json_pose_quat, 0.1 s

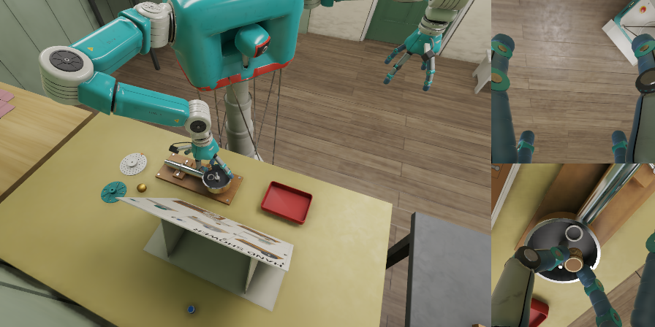R 358 -267 109, 0 0 -100, -52 85 0, 15, tips 0 -14 123, 91 0 113, 0 14 123, -90 0 114. L 467 345 326, 0 0 -100, 0 -100 0, 126, tips 0 73 123, 73 0 123, 0 -73 123, -73 0 123. Base. Camera 860 -362 792, -54 24 -81, 44 90 -2
{"right": {"position": [0.358, -0.267, 0.109], "rotation": [0.002, -0.271, 0.962, -0.001], "gripper": 0.015, "thumb": [0.000, -0.014, 0.123], "index": [0.091, 0.000, 0.113], "middle": [0.000, 0.014, 0.123], "ring": [-0.090, 0.000, 0.114]}, "left": {"position": [0.467, 0.345, 0.326], "rotation": [0.000, -1.000, 0.000, 0.001], "gripper": 0.126, "thumb": [0.000, 0.073, 0.123], "index": [0.073, 0.000, 0.123], "middle": [0.000, -0.073, 0.123], "ring": [-0.073, 0.000, 0.123]}, "base": [0.000, 0.000, 0.000]}

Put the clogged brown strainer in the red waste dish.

{"right": {"position": [0.368, -0.256, 0.125], "rotation": [0.001, -0.244, 0.970, -0.001], "gripper": 0.000, "thumb": [0.000, -0.011, 0.122], "middle": [0.000, 0.009, 0.122], "ring": [-0.090, 0.000, 0.113]}, "left": {"rotation": [0.000, -1.000, 0.000, 0.000]}}
